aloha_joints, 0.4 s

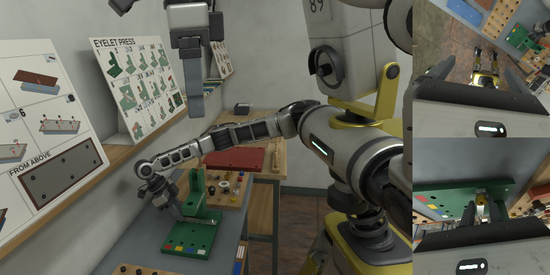R joints 70 28 -77 54 90 -108 33, 469 -227 867, -50 5 -87, -10 -99 0, 28. L joints 161 18 -131 70 -27 108 -143, 376 146 1347, 0 0 -100, 0 -100 0, 110. Torso joints 427. Base. Camera 369 531 1429, -1 -94 -35, -100 4 -8
[2.811, 0.315, -2.287, 1.222, -0.479, 1.890, -2.499, 1.00, 1.222, 0.483, -1.346, 0.949, 1.563, -1.884, 0.580, 0.26, 0.427, 0.000, 0.000, 0.000]

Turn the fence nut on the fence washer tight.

[2.811, 0.315, -2.287, 1.222, -0.479, 1.890, -2.499, 1.00, 1.254, 0.392, -1.353, 0.732, 1.532, -1.892, 0.454, 0.25, 0.427, 0.000, 0.000, 0.000]
